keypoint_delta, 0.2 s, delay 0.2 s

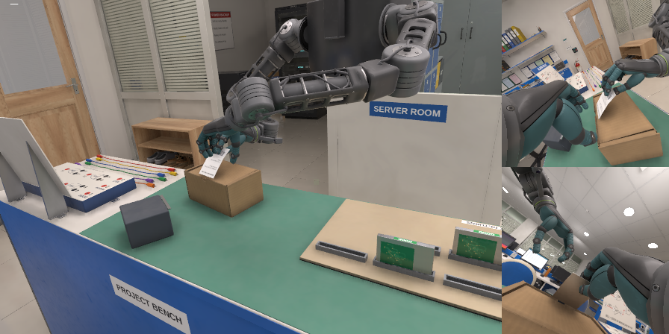R -128 308 945, -64 50 -59, -38 -87 -31, 0, tips 15 41 123, 23 52 125, 6 53 125, -10 43 55. L -104 280 830, -13 95 28, 80 26 -54, 51, tips 15 -14 125, 21 -79 126, 4 -80 126, -13 -80 121. Base. Camera 465, -4 36 93, 99 10 0

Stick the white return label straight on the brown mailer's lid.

R505521506500499500500499500t499507498i499496498m499496498r500500500 L458520551504500497497498502t500500500i500500500m500500500r500500500 B500500500
